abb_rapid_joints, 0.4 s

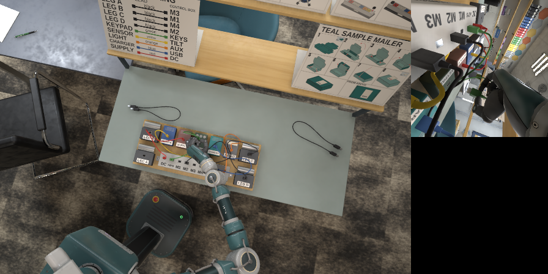R joints 50 43 -80 94 -54 10 37, 579 12 992, 83 36 -43, -39 92 3, 5, tips 18 32 107, 18 60 108, 7 45 62, -10 43 56, -22 42 51. Torso joints 846. Base. Camera 441 -127 2155, 13 10 -99, 55 -84 -1
MoveAbsJ [49.9,43.1,-79.7,94.4,-53.9,10.5,37.3], vmax, fine, tool0;
g_MoveTo 5.5;
Set_thumb [17.7,32.2,107.0];
Set_index [18.2,60.4,108.4];
Set_middle [6.8,44.9,62.4];
Set_ring [-10.4,42.5,55.9];
Set_little [-22.0,41.9,50.7];
Set_torso [846.2];
Set_base [0.0,0.0,0.0];

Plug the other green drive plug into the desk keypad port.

MoveAbsJ [44.0,41.8,-74.4,91.6,-52.8,13.2,31.6], vmax, fine, tool0;
g_MoveTo 0.0;
Set_thumb [20.3,56.2,91.1];
Set_index [23.7,36.4,90.5];
Set_middle [6.8,45.0,62.3];
Set_ring [-10.6,42.8,55.8];
Set_little [-21.6,41.9,50.6];
Set_base [0.0,-0.1,0.0];
